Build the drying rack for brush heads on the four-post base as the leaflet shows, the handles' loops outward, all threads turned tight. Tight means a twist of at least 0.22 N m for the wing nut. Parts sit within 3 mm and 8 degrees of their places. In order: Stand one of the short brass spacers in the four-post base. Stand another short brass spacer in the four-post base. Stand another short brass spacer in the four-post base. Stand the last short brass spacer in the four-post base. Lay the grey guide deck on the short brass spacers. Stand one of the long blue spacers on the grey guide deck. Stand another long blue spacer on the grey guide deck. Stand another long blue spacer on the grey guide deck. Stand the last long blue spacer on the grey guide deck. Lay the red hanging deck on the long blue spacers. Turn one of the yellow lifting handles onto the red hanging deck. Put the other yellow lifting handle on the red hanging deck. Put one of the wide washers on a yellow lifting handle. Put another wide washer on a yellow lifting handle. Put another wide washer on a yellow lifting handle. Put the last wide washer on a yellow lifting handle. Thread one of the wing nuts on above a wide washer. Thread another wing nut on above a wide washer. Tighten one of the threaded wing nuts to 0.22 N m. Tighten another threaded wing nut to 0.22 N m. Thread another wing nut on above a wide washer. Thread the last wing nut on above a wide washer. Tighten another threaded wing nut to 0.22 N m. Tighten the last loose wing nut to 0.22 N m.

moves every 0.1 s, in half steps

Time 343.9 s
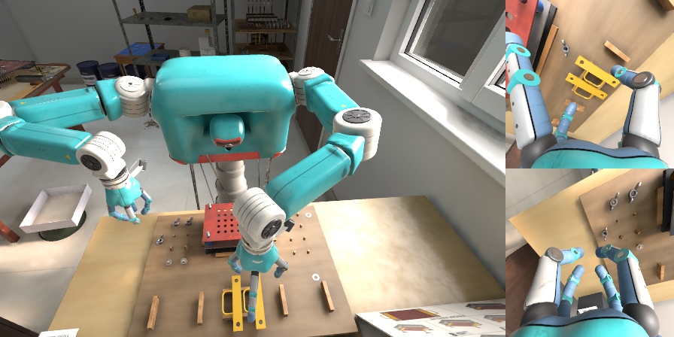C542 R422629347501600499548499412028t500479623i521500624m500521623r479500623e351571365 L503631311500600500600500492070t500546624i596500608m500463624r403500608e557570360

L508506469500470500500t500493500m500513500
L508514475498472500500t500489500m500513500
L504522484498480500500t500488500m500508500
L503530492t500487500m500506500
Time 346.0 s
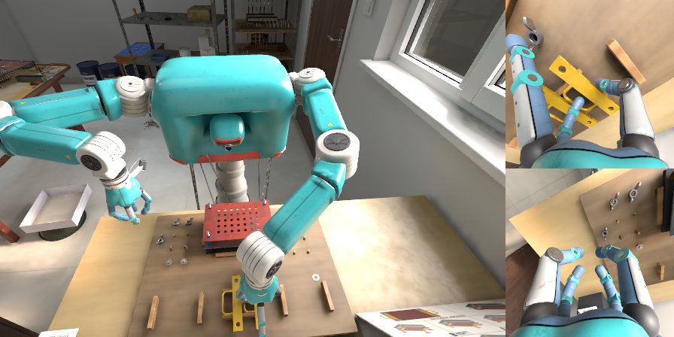C542 R422629347501600499548499412028t500479623i521500624m500521623r479500623e351571365 L504655305500600500600500510029t500521623i594500610m500479623r405500610e550584360

L500500502
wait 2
Rt500497501i504500501m500502501r497500501
Rt500485504i518500504m500515504r480500504
Rt500468505i551500500m500533504r458500502
Rt500458501i567500488m500545500r440500492
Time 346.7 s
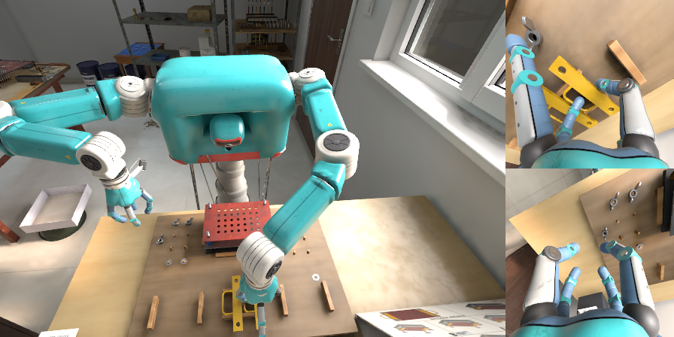C542 R422629347501600499548499412054t500466627i537500628m500533627r463500627e351571365 L504655305500600500600500510029t500521623i594500610m500479623r405500610e550585360

Rt500463496i557500482m500539496r448500487
Rm500525495r462500482
Rt500489496i514500490
Ri507500494r491500492
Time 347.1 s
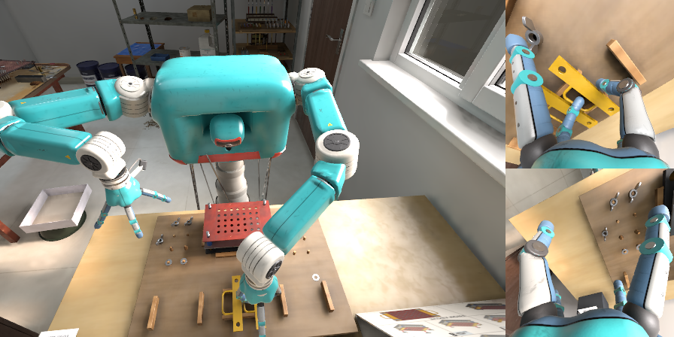C542 R422629347501600499548499412126t500429624i592500612m500571624r410500614e351571365 L504655305500600500600500510029t500521623i594500610m500479623r405500610e550585360

hold
Rt500499500
Rt500510501m500492500r494500495 Lt500496500i502500498m500505500
Rt500514501m500488500
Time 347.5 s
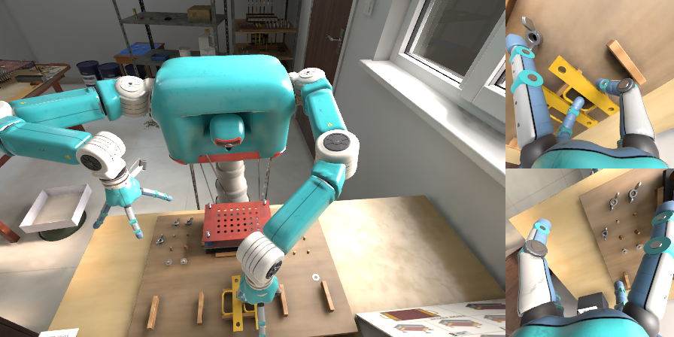C542 R422629347501600499548499412126t500429623i596500609m500571624r408500613e351571365 L504655305500600500600500510028t500520623i594500610m500479623r405500610e550585360

Rt500512500 Lt500496500
Rt500508499m500490499 Lt500496500m500505500
Rt500505499m500490499r499500499 Lt500496500m500505500
Rt500505500m500489500 Lt500499500m500501500
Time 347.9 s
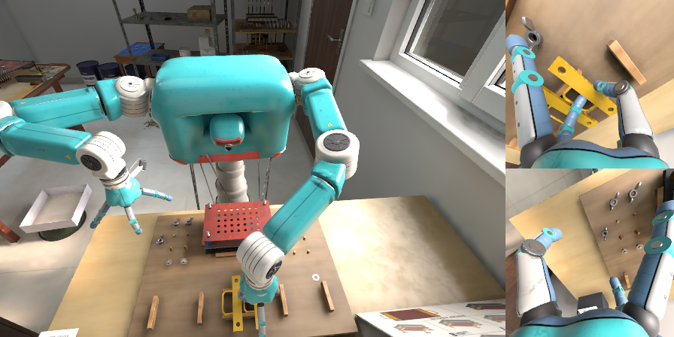C542 R422629347501600499548499412100t500443623i596500608m500556623r404500608e351571365 L504655305500600500600500510019t500516623i594500611m500484624r405500610e550585360

Rt500505500m500488500 Lt500494497i502500499m500510495r500500499
Rt500506500m500488500 Lt500488493i499500501m500518489r502500502
Rt500507500m500488500 Lt500484490i496500503m500524484r505500504
Rt500508500m500488500 Li495500504m500523486r506500504
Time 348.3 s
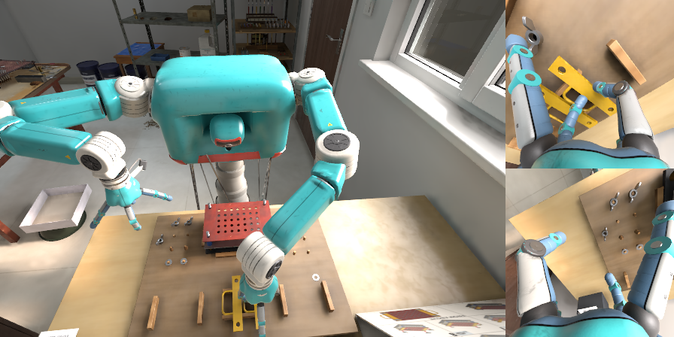C542 R422629347501600499548499412080t500450623i596500608m500543623r404500608e351571365 L504655305500600500600500510015t500514622i593500611m500486622r408500612e550584360

Rt500508500m500488500 Lt500486493i495500504m500519489r506500504
Rt500508500m500488500 Li495500504m500518490r506500504
Rt500510500m500487500 Lt500488493i494500504m500519488r506500504
Rt500512500m500488500 Lt500488493i496500503r506500503
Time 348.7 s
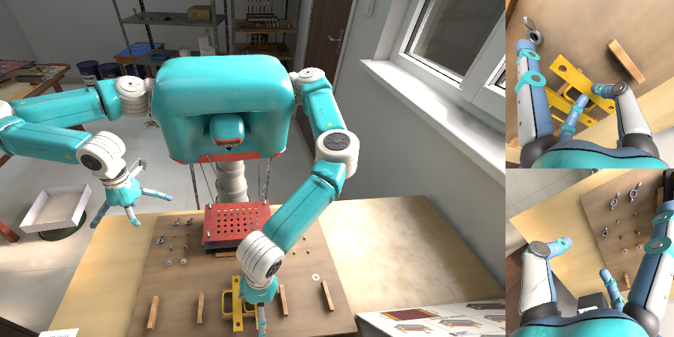C542 R421629347501600499548499412056t500460623i596500608m500530623r404500608e351571365 L504655305500600500600500510010t500512621i587500616m500489621r415500617e550584360

Rt500512500m500494500 Lr506500503
Rt500512500m500495500 Li498500501r505500503
Rt500507500m500498499 Li499500500r505500503
Rt500503498i499500501m500492497r501500501
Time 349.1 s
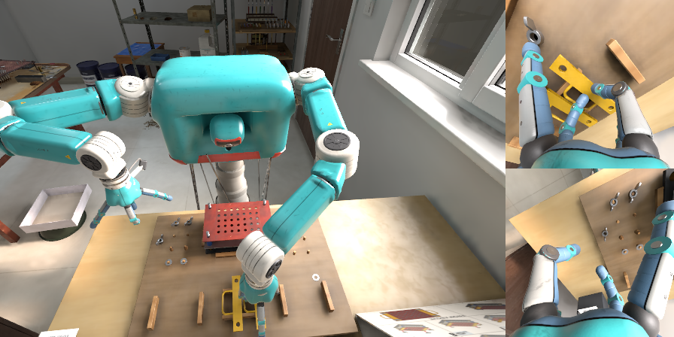C542 R421629347501600499548499412035t500474623i596500608m500522623r404500608e351571365 L504655305500600500600500510010t500512621i584500618m500489621r421500621e550584360

Rt500503500i501500500m500499500r501500500 Li497500501r502500501
Rt500503499i500500501m500496499 Li495500503r501500500
Rt500507498i496500503m500493497r502500502
Rt500502501i499500500m500502501r499500499 Li495500503r501500500
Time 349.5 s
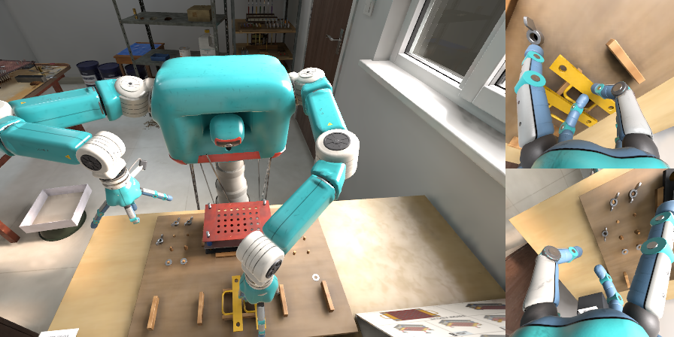C542 R421629347501600499548499412027t500478622i595500609m500518622r405500609e351571365 L504655305500600500600500510010t500512621i580500620m500489621r424500622e550584360

Rt500501500i500500499m500499500 L500490502500508500500
Rt500504499i498500501m500495498r502500502 L499470504500522500500i499500500
R513498494500494500500t500500501i501500500m500503501r497500497 L500452512500544500500
R537498479498482500500t500499501i502500499r497500497 L502446527500570500500i499500500
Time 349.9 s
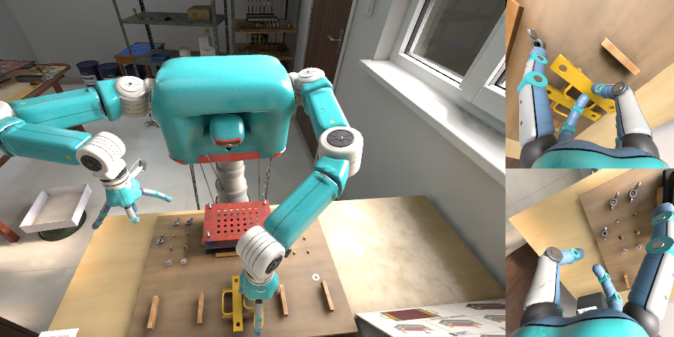C542 R422629346501600499549499413020t500481622i594500610m500515621r407500611e352571364 L504650306500600500600500492010t500512621i577500621m500489621r425500622e552581360

R562498462498470500500 L505448539500588500500
R580500451498462500500r497500497 L507454548500594500500
R589500446496458501500i501500499r498500498 L507460553500594500500
R591500444496458501500m500501500 L506466557500594500500
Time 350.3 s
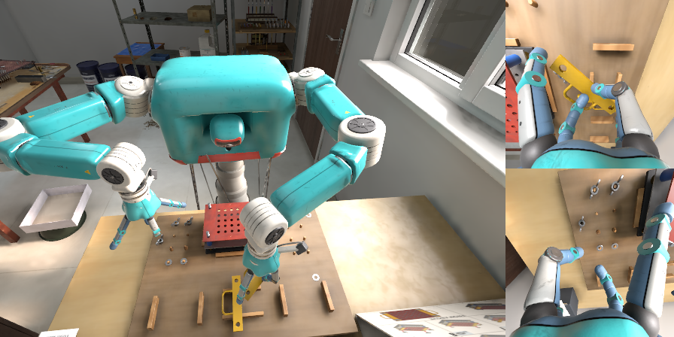C542 R439630336501600498570498429028t500479623i595500610m500520623r406500611e367576352 L506640316500600499572500431010t500512621i577500621m500489621r425500622e562574361

R591500444496458501500 L506468557502594500500
R591500444496458499500r498500498 L506470557502594500500
R591500444496458499500e591500469 L506472559500594500500
R590500446498456502500r498500498 L507476562500594500500
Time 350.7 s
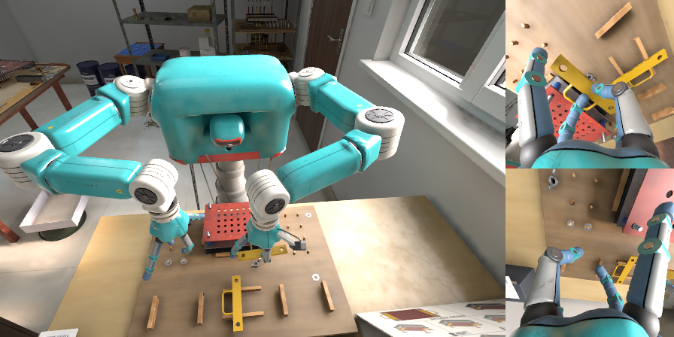C542 R459631324501600496589498455029t500479623i595500609m500521623r407500612e387577343 L507635329499600500510500400010t500512621i577500621m500489621r425500622e571570364

R592500447496456501500r498500498 L507478562500594500500
R591502444496458499500r498500498 L507480564500594500500
R589502444496458499500r498500498 L505482563500592500500
R591504444496456501500r498500498 L507484564500592500500
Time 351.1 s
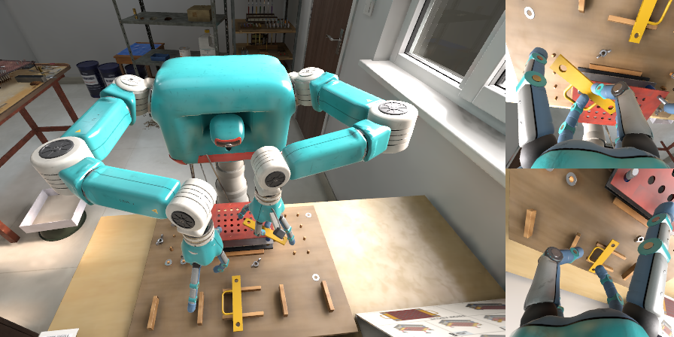C542 R479632311501600495599498486029t500479623i595500609m500521623r409500613e410578340 L509631342499600499443499418010t500512621i577500621m500489621r425500622e577568366

R582518451496462501500 L507488564500594500500
R562540462496472501500 L507494564500594498500
R536558477496482499500 L504502555500582498500
R514566490498492500500r496500497 L503512539502562500500
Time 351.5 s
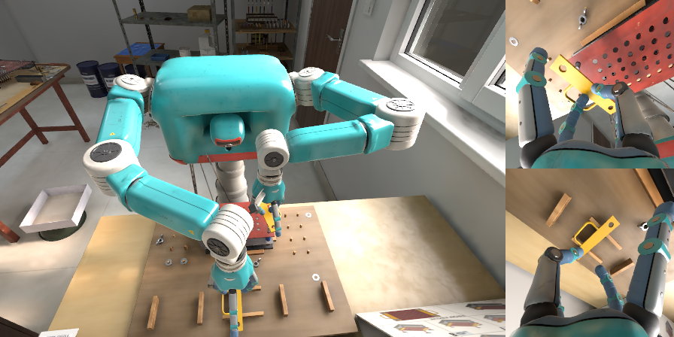C542 R493640303501600493600500509029t500479623i595500609m500521623r410500614e429582343 L510630355500600499404499472010t500512621i577500621m500489621r425500622e582568369

R500552498 L503514523502540500500
R498524502 L503506510500518500500
Rr497500497 L499498504
R500496502r497500497
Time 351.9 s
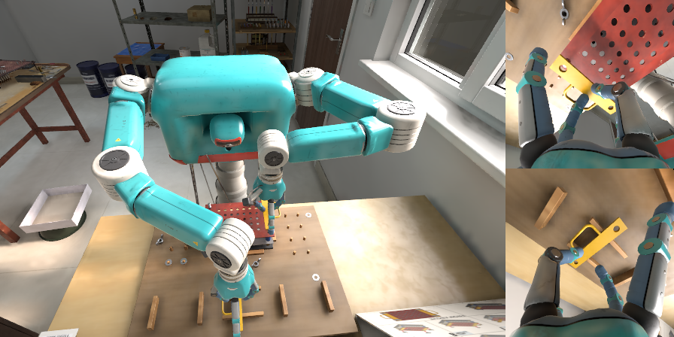C542 R493647303501600493600500510029t500479623i595500609m500521623r407500611e430586343 L511632358499600500400499490010t500512621i577500621m500489621r425500622e583570369

Rr497500497
R502508502r498500498 L500500500
R501524506 L502506500501498504500
R501536508 L504512501
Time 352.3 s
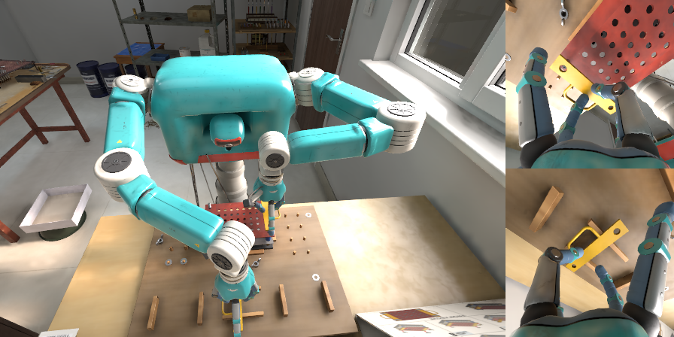C542 R493651303501600493600500509029t500479623i595500609m500521623r408500612e430588344 L511634358497600501401498489010t500512621i577500621m500489621r425500622e583570369

R501536506r498500498e506514503 L502512500
R502526502r498500498 L500510502
R500510502r498500498 L500512502
L500514502
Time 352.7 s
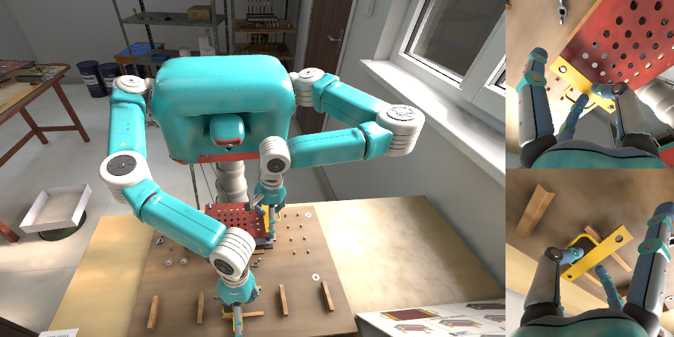C542 R493656304501600493600500509029t500479623i595500609m500521623r410500614e431590344 L511637358497600501401498489010t500512621i577500621m500489621r425500622e584573369

L502510502500500502500
Rr496500497 L502504502
L500500500
hold
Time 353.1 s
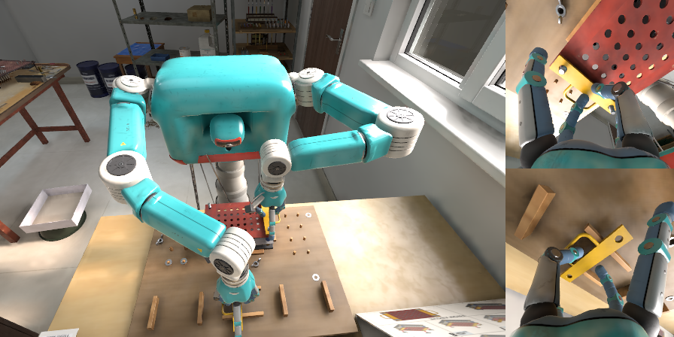C542 R493656304501600493600500509029t500479623i595500609m500521623r408500612e431590344 L511639358496600501401497490010t500512622i577500621m500489621r425500622e584574369

Rr497500497 L498498500
Rr497500497 L498498502
Rr497500497 L498500502
Rr498500498
L500500502
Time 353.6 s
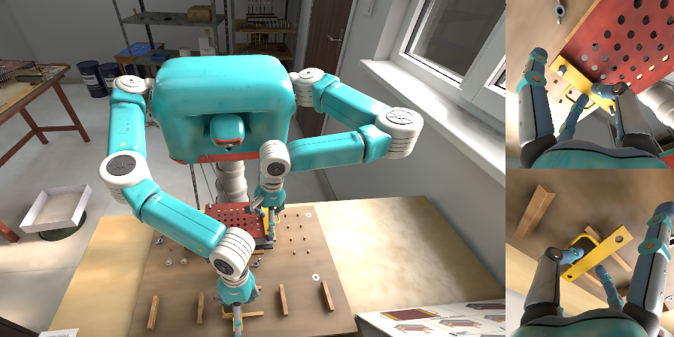C542 R493656304501600493600500509029t500479623i595500609m500521623r407500612e431590344 L511639358497600501401497490010t500512622i577500621m500489621r425500622e584574369

Le500494500
Rr498500498
Rr498500498
Rr498500498
hold
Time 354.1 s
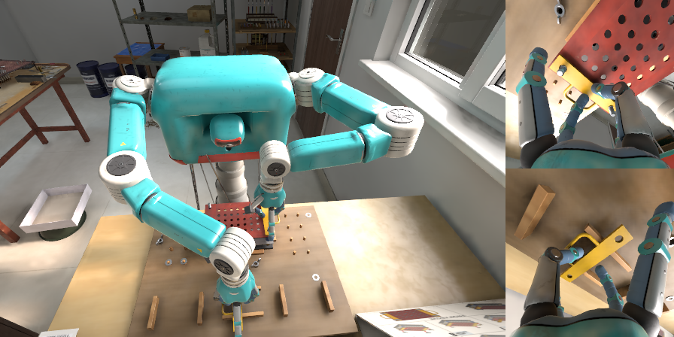C542 R493656304501600493600500509029t500479623i595500609m500521623r410500613e431590344 L511640358497600501401497489010t500512622i577500621m500489621r425500622e584574369

Rt500505500i501500499m500496500r494500495 L500498500t500489494i501500500m500516490r498500499
Lt500497497i509500495m500506496r490500495
Rt500505500m500496500 Lt500507501i512500493m500493501r485500491
Rt500505500m500495500 Lt500510501i511500493m500488502r486500491
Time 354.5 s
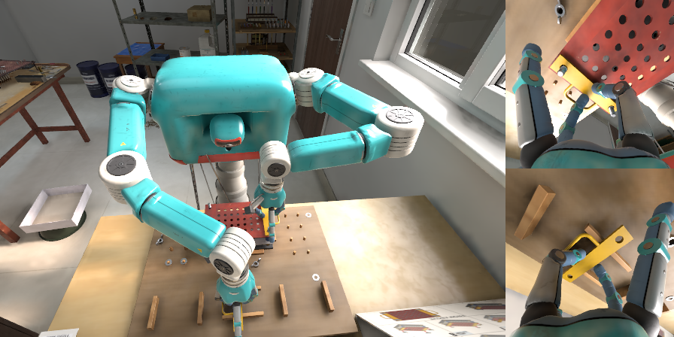C542 R493656304501600493600500509021t500483623i595500610m500517623r404500609e431590344 L511640357497600501401497489013t500515621i585500617m500488621r415500617e584574369

Rt500499500m500495500 L500496502t500511502i511500492m500486503r489500492
Rt500501500m500499500 Li509500493m500491502r492500494
Rt500507496i500500499m500491495r501500501 Lt500502501m500497501
Rt500515493i498500502m500483490r504500503 Li505500496r496500497
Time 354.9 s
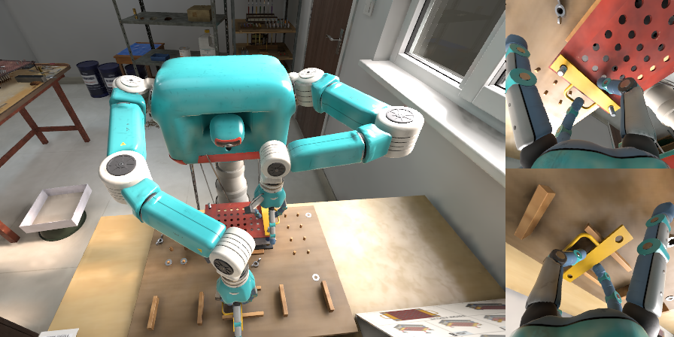C542 R493656304501600493600500509018t500484623i594500611m500515623r404500609e431590344 L511640358497600501401497489033t500523623i594500610m500477623r405500610e584574369

Rt500518490i495500504m500477486r506500505
Ri495500504r506500505
R500484502i494500504r505500504 L500486502
R497462504t500511493i495500504m500482489r505500504 L500464500
